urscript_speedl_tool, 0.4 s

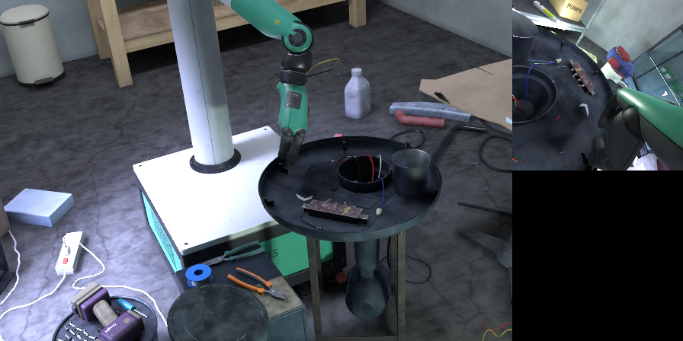R -3 789 1398, -19 97 15, -15 13 -98, 8, tips 24 38 134, 26 79 136, 9 54 92. Camera 1303, -5 51 86, 99 11 0

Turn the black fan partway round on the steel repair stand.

speedl(in_tool([0.023, 0.068, -0.014, -0.13, 0.40, 0.53]), a=5)
rq_move(239)
set_thumb([0.000, 0.000, 0.000])
set_index([0.000, 0.000, 0.000])
set_middle([0.000, 0.000, 0.000])
